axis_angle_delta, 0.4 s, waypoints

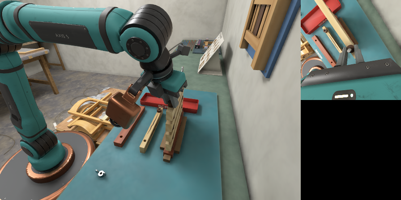R 800 71 1018, 14 38 -91, 94 -35 0, 21. Camera 889 -302 1270, -33 78 -54, 93 36 -4

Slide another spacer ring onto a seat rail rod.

position: 0.0 0.0 0.0; gripper: 3.8
